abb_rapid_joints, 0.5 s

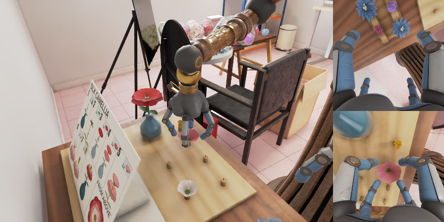R joints -73 -32 70 97 30 -85 -119, 462 -466 66, 0 0 -100, -55 84 0, 84, tips 0 -52 179, 52 0 179, 0 52 179, -51 0 179. L joints -79 44 86 103 -45 -102 73, 582 28 260, 0 0 -100, 0 -100 0, 195, tips 0 110 179, 110 0 179, 0 -110 179, -110 0 179. Torso joints 628. Camera 939 -42 601, -55 -62 -56, -72 69 -5
T_ROB_R: MoveAbsJ [-72.6,-32.2,69.7,97.1,29.9,-85.2,-119.5], vmax, fine, tool0;
T_ROB_R: g_MoveTo 83.8;
T_ROB_R: Set_thumb [0.0,-51.5,179.3];
T_ROB_R: Set_index [51.7,-0.1,178.5];
T_ROB_R: Set_middle [-0.1,51.9,179.2];
T_ROB_R: Set_ring [-51.5,-0.1,178.6];
T_ROB_L: MoveAbsJ [-79.4,44.3,86.1,103.0,-45.4,-101.9,73.0], vmax, fine, tool0;
T_ROB_L: g_MoveTo 195.4;
T_ROB_L: Set_thumb [0.0,109.7,178.9];
T_ROB_L: Set_index [109.8,0.0,178.8];
T_ROB_L: Set_middle [0.0,-109.8,178.8];
T_ROB_L: Set_ring [-109.8,0.0,178.8];
Set_torso [627.9];

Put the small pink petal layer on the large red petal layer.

T_ROB_R: MoveAbsJ [-72.4,-32.1,69.3,96.8,29.7,-84.6,-119.5], vmax, fine, tool0;
T_ROB_R: g_MoveTo 73.5;
T_ROB_R: Set_thumb [0.0,-45.5,178.3];
T_ROB_R: Set_index [47.7,-0.1,178.5];
T_ROB_R: Set_middle [-0.1,45.9,178.2];
T_ROB_R: Set_ring [-47.5,-0.1,178.6];
